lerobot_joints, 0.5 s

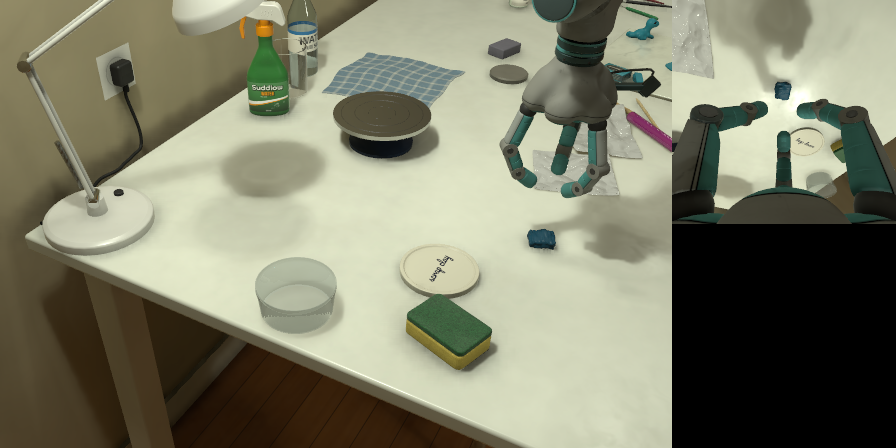R joints 12 11 21 99 1 50 -102, 503 -167 119, 0 1 -100, 0 100 1, 46, tips 0 -36 176, 27 15 175, -27 15 175. Camera 364 723 660, 39 -70 -59, -87 -48 0
{"j1.pos": 11.7, "j2.pos": 10.6, "j3.pos": 21.1, "j4.pos": 98.7, "j5.pos": 0.7, "j6.pos": 49.9, "j7.pos": -102.1, "grip.pos": 25, "thumb_x.pos": 0.0, "thumb_y.pos": -35.9, "thumb_z.pos": 176.0, "index_x.pos": 26.7, "index_y.pos": 15.4, "index_z.pos": 175.2, "middle_x.pos": -27.0, "middle_y.pos": 15.3, "middle_z.pos": 175.2}

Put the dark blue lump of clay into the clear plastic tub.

{"j1.pos": 12.5, "j2.pos": 12.4, "j3.pos": 22.2, "j4.pos": 98.3, "j5.pos": 0.0, "j6.pos": 47.1, "j7.pos": -102.5, "grip.pos": 35, "thumb_x.pos": 0.0, "thumb_y.pos": -41.3, "thumb_z.pos": 179.1, "index_x.pos": 36.2, "index_y.pos": 20.6, "index_z.pos": 178.6, "middle_x.pos": -36.5, "middle_y.pos": 20.4, "middle_z.pos": 178.6}
